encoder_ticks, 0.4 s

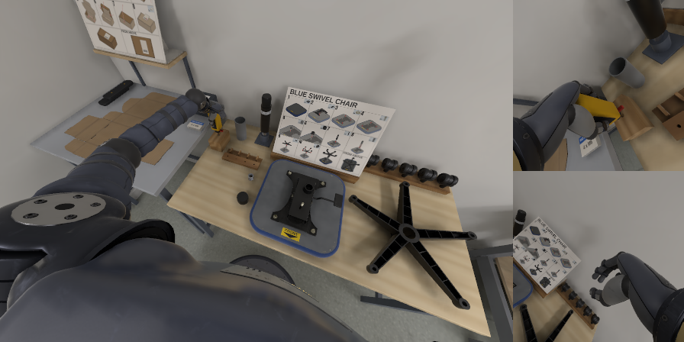R joints 65 86 -36 110 94 -61 6, 510 -385 533, 32 11 -94, 88 32 34, 17, tips 15 31 124, 23 62 125, 6 63 125, -10 40 66, -21 39 60. L joints 45 47 -44 68 43 -52 6, 661 449 161, 2 22 -97, -100 7 0, 35, tips 16 -23 124, 20 -74 126, 4 -73 126, -12 -67 122, -28 -69 109. Torso joints 730. Base. Head 21 57. Camera 116 25 728, 51 20 -84, 36 -93 0
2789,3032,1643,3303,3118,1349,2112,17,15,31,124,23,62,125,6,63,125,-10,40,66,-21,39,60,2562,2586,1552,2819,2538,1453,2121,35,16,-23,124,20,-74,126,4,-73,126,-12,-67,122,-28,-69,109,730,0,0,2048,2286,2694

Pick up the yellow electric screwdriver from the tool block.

2789,3032,1643,3303,3119,1350,2112,17,15,31,124,23,62,125,6,63,125,-10,40,66,-21,39,60,2564,2587,1552,2821,2539,1450,2121,20,20,-65,105,20,-44,116,4,-56,119,-12,-65,122,-28,-67,109,730,0,0,2048,2284,2693
